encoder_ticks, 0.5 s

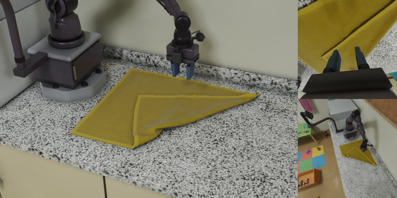R joints 0 41 11 107 -18 30 -60, 404 59 104, 6 -1 -100, 99 -12 6, 41. Camera 736 -1014 750, -33 76 -56, 92 39 -1
2051,2516,2176,3270,1846,2387,1367,41

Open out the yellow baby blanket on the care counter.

2095,2453,2108,3552,1892,2195,1481,41
